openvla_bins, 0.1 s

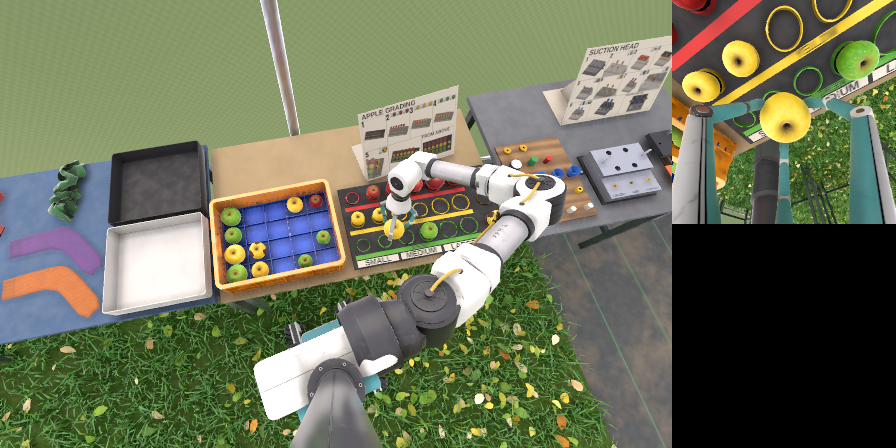R 215 17 1213, 4 54 84, 65 62 -44, 68, tips 0 -38 198, 35 21 199, -36 21 199. Base. Camera 1253, 0 -36 -93

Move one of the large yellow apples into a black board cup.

144 118 131 128 128 128 77 128 128 128 128 128 128 128 128 128 128 128 128
